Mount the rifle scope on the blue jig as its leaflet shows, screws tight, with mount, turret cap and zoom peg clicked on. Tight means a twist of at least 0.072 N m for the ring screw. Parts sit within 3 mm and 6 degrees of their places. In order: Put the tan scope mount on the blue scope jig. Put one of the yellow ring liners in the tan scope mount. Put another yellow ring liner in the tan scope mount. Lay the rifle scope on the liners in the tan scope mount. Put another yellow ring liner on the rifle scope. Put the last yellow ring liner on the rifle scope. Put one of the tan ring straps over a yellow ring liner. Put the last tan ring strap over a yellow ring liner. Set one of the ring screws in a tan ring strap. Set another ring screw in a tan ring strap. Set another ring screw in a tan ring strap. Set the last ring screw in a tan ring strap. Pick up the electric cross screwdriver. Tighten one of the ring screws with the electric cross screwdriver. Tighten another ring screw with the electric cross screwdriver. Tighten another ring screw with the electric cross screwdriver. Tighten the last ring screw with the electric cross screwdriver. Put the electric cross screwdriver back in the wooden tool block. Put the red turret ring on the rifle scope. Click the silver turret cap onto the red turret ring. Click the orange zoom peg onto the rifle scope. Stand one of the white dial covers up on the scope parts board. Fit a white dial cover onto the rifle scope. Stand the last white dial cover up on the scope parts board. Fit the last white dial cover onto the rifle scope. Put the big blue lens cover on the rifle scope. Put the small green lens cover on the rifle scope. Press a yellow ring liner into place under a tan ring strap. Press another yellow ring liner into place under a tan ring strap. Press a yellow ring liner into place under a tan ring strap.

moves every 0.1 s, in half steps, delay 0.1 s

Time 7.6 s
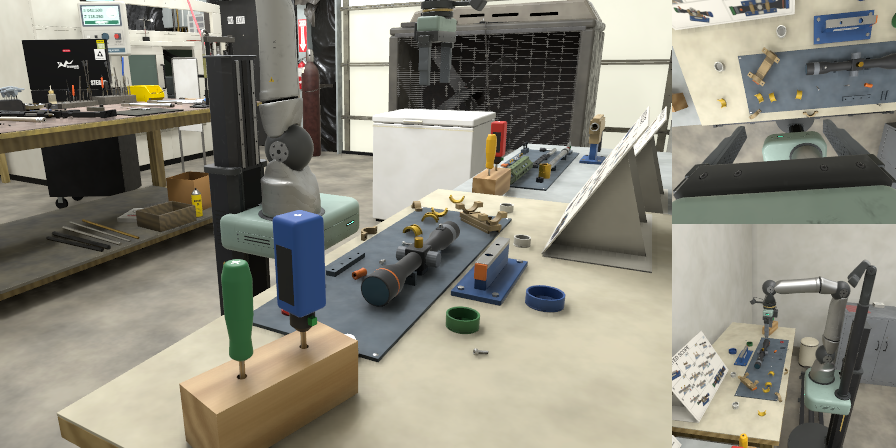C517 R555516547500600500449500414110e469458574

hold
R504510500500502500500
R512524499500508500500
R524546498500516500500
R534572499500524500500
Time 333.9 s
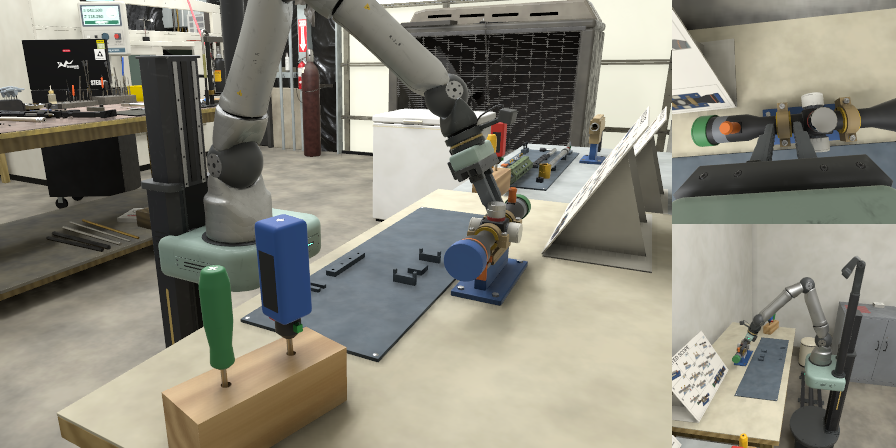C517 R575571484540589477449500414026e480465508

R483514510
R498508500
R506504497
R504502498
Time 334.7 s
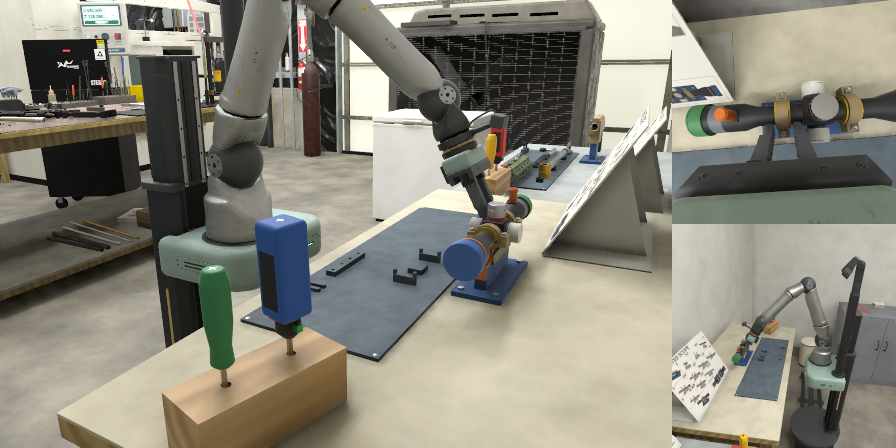C517 R572573486540589477449500414026e479464509

R511472493
R504488498
hold
hold
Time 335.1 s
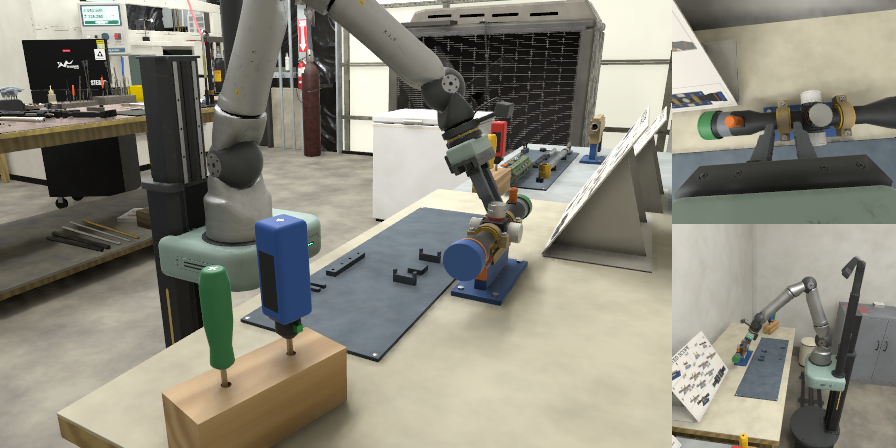C517 R574568485540589477449500414026e477464509

R504510498
R508518497
R506514497
R502506498498500500473
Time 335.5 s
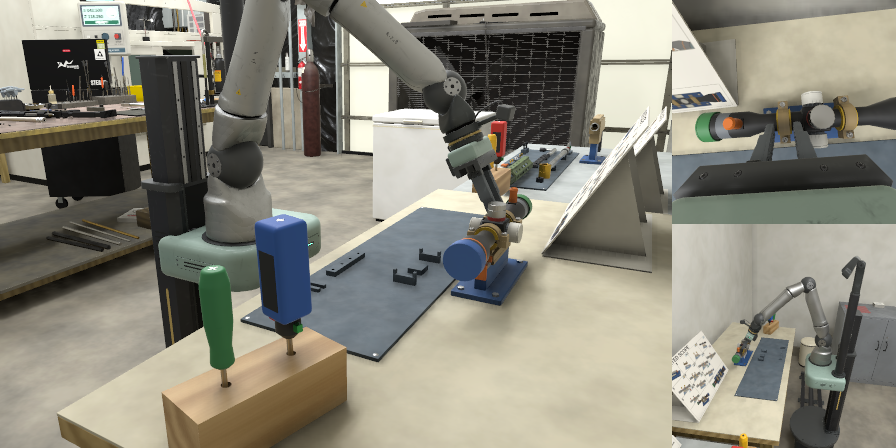C517 R575570484540589477449500414026e479465508

hold
hold
hold
R500502498498500498500
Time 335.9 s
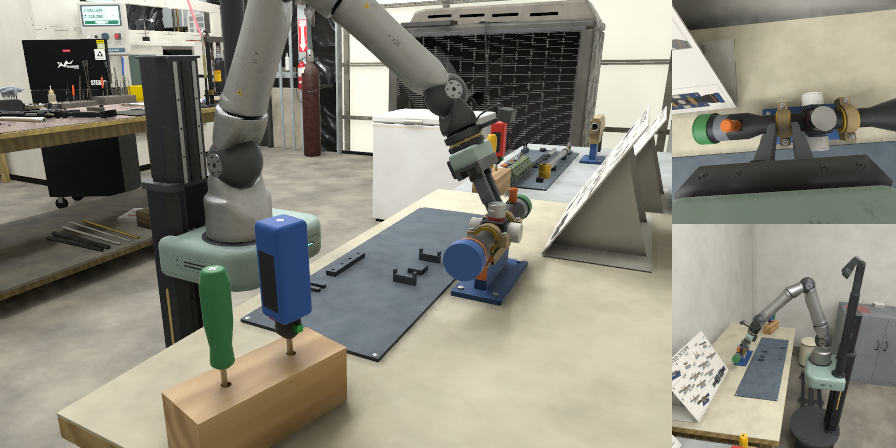C517 R575570484540588476449499414020e480465508

R500502498493500487500
R500502498488502477500
R500502498486502479500
R500500498489500485500
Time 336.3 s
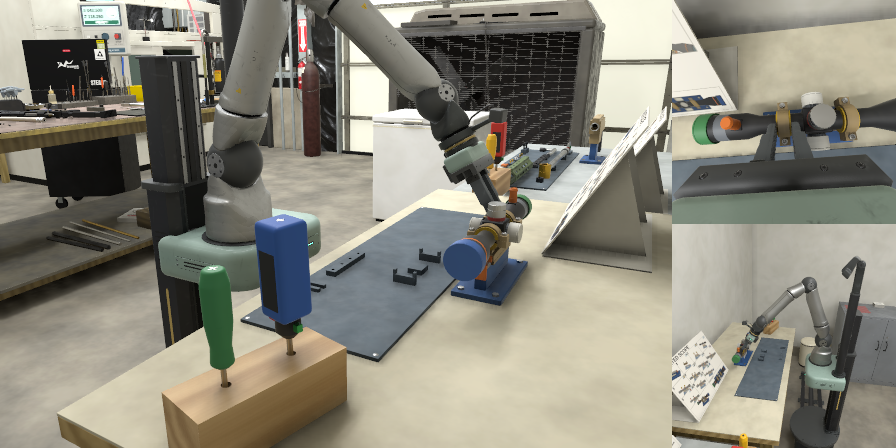C517 R575570484548583472449500414021e479464513

R500502498493500489500
R500502498493500489500
R498504500493500487500
R498504500491500487500
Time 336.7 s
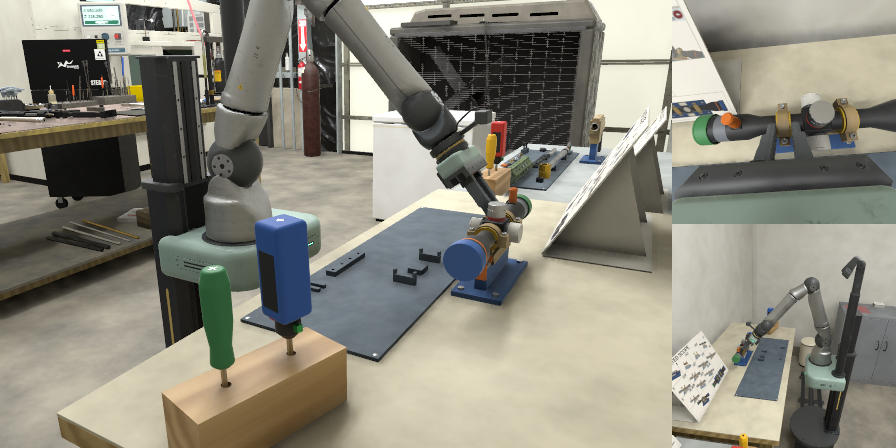C517 R575571484556576467449500414021e479463520

R498504500491500487500
R500504502495500491500
R498504500
R498506500503502506500
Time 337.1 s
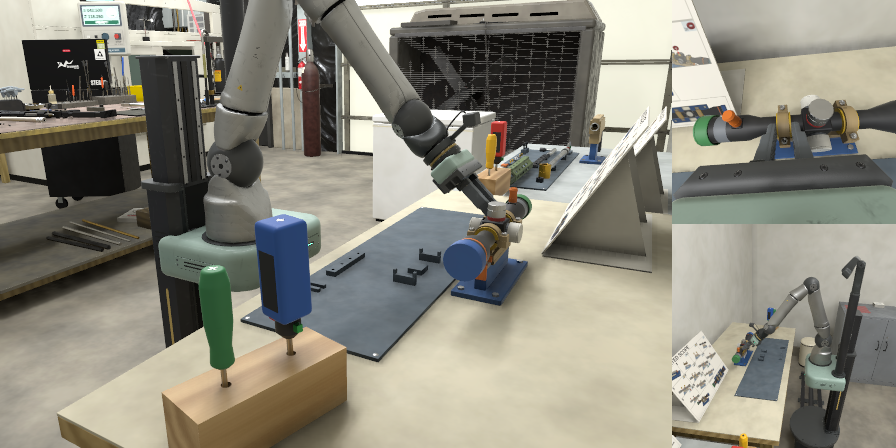C517 R575570484563568463449500414021e479463518

R498504500507500513500
R498504498507500515500
R500504498507500513500
R502502498507502511500
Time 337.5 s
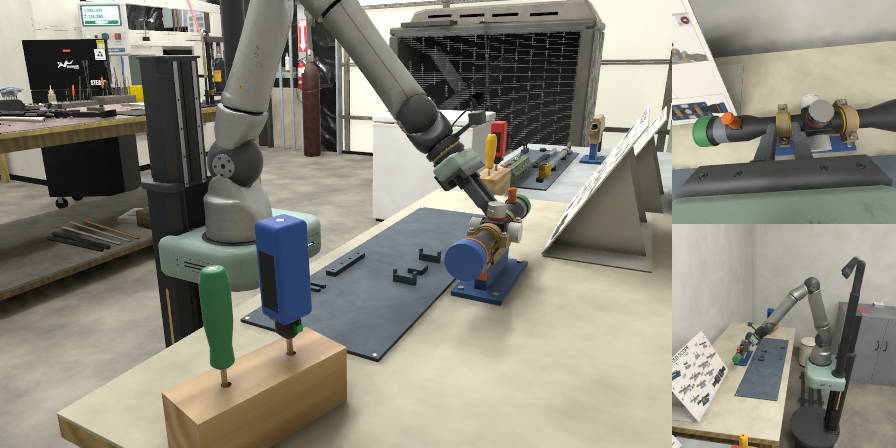C517 R575570484558574465449500414020e479463521

R502500498507502513500
R502500496509500515500e502502474
R502502496512498519500
R502502498510500519510
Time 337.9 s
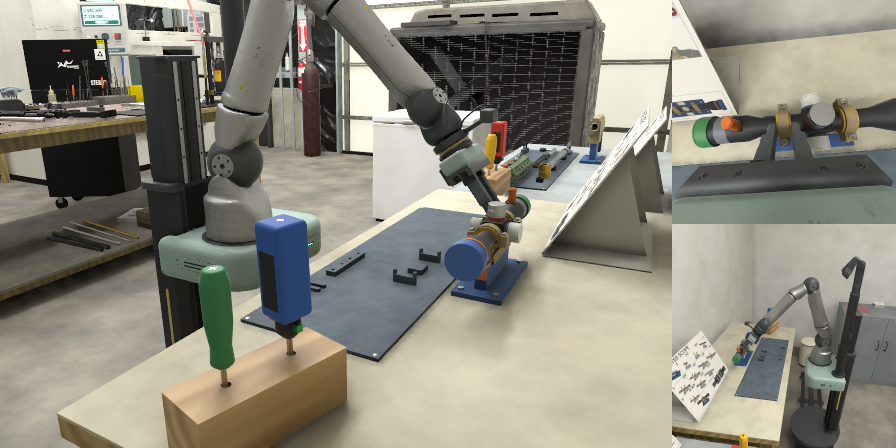C517 R575570484551581470449500414020e480463519

R502504500507500511506
R502504500502500504500
hold
R494502503
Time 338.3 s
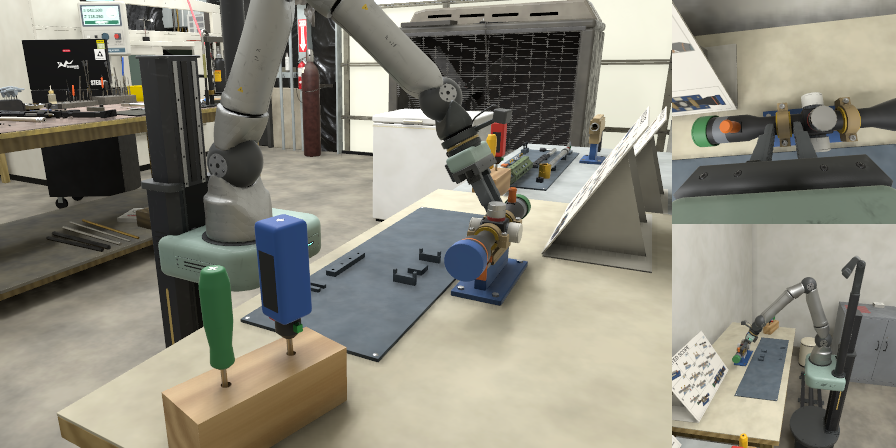C517 R575571484544586474449500414026e480464514

R481512510
R481516512
R493510505
R504506498
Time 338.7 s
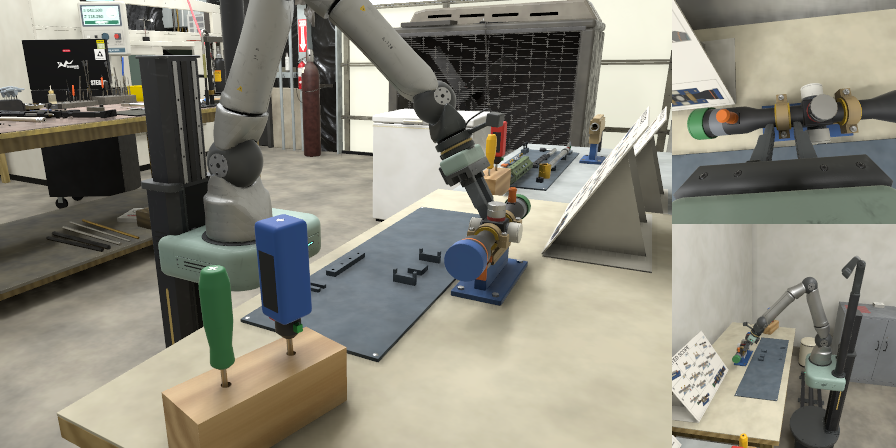C517 R573573486544586474449500414026e480463515

R504502498
hold
R498500500
R500490500502500502500
